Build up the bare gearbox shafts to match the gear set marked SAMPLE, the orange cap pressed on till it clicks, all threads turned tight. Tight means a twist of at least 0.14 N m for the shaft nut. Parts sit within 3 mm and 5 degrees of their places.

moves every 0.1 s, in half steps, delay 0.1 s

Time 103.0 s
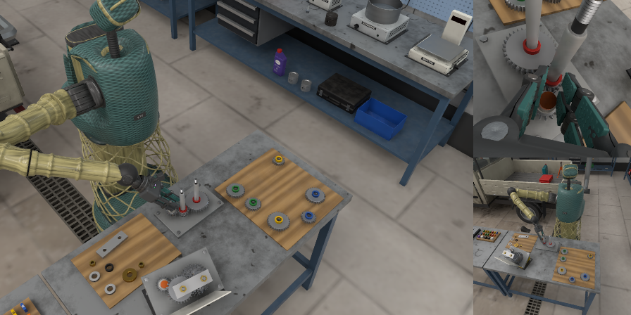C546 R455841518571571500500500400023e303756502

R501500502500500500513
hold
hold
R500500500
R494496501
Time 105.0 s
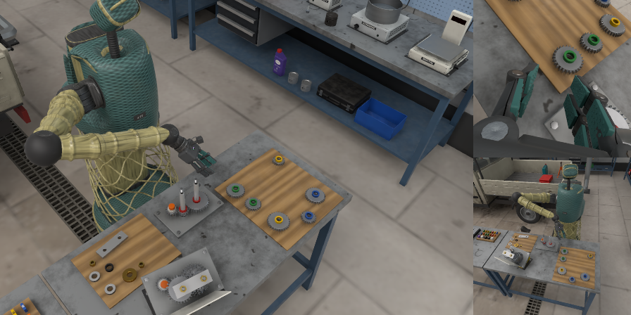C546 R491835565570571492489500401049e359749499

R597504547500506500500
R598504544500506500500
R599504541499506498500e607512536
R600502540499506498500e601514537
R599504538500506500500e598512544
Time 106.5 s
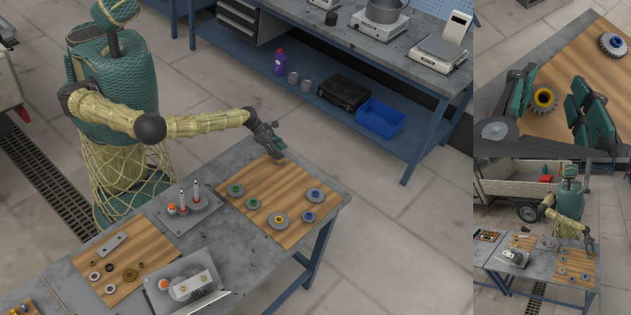C546 R568842597568571481473500404049e437760538

hold
hold
R499500498500500500500
hold
R499502498
R499508498
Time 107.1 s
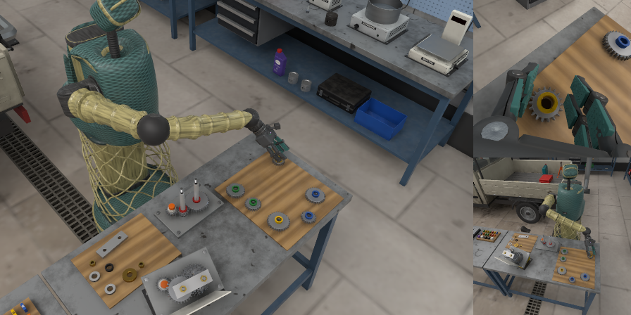C546 R569845597568571481474500404049e440762539

R499516498
R501518497
R501514497
R500508500
hold
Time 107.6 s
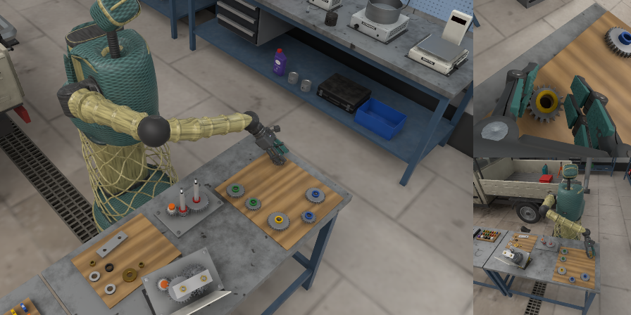C546 R569848597568571481474500404049e440764539

hold
R500498500500500500471
hold
hold
hold
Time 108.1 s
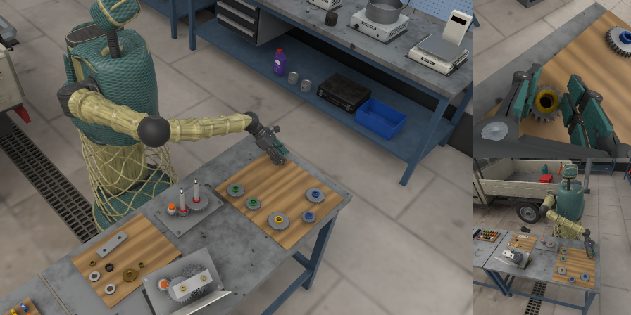C546 R569848597568571481474500404032e440764539

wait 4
R499502498
hold
hold
hold
R496486497e494496494
R488470491500502500500
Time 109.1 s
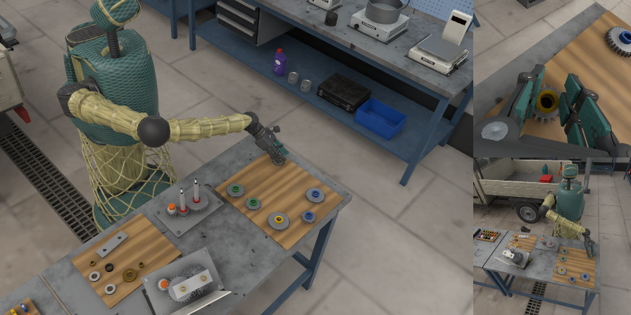C546 R569849597568571481474500404032e440764539

R470452475500504500500
R450444464500506500500
R436442451500510500500e444456460
R428448444500512500500e435462454
R424452442500512500500e429458455
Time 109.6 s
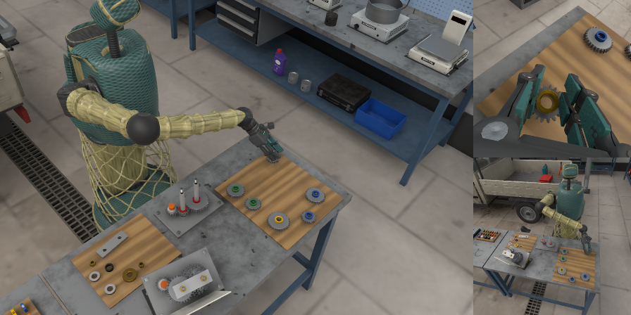C546 R559837589567571478469500405032e431756532

R423452440501512502500e426456459
R421452441501512502500e425460460
R423452440498512501500e421462462
R423454440498510501500e419462465
R423454440501512502500e417466466
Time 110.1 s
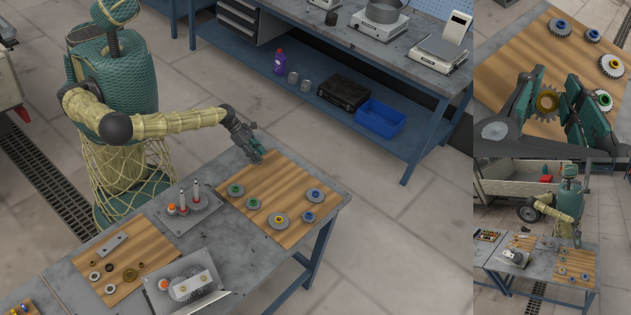C546 R539825573565571471459500409032e410745520

R423454440501512502500e417468471
R422454438500512500500e414470473
R420456439500514500500e410472475
R420456439500514500500e412476478
R420460439498514501500e411478481
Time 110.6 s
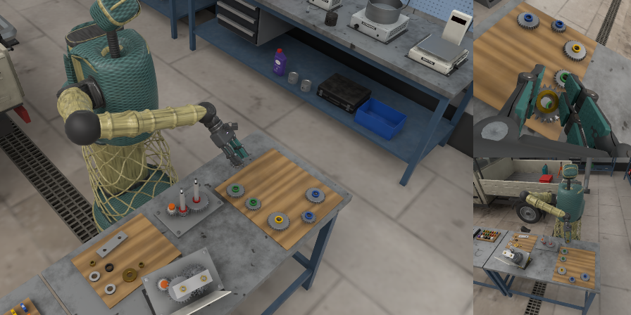C546 R520814558562571465451501413032e387737512

R419462437499514503500e410482482
R418466436501514502500e403488483
R418466436500510500500e399494483
R417472437500508500500e397500484
R416476435500510500500e396504487
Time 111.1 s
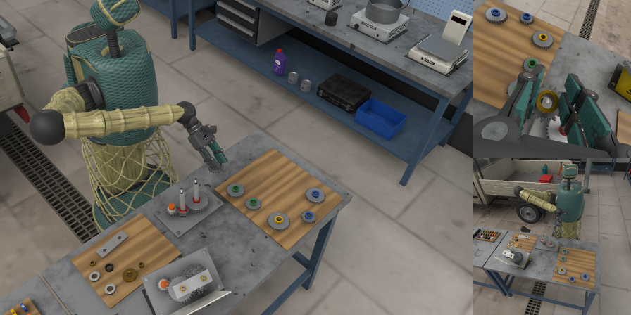C546 R496803540557571458440500420032e361734507

R416486435500510500500e400514489
R416494435498512501500e403518490
R419502437498512501500
R428508444501512502500
R448514460
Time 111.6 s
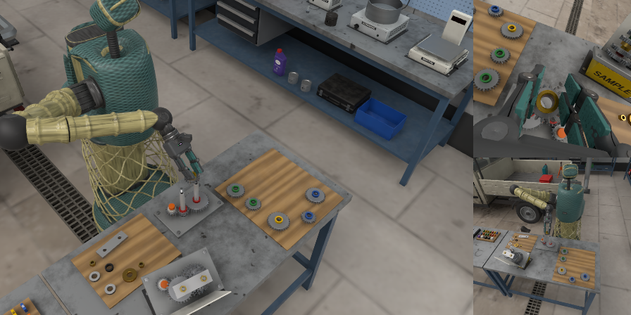C546 R474801523553570452433500426032e334738504

R470518480
R488514491
hold
hold
hold
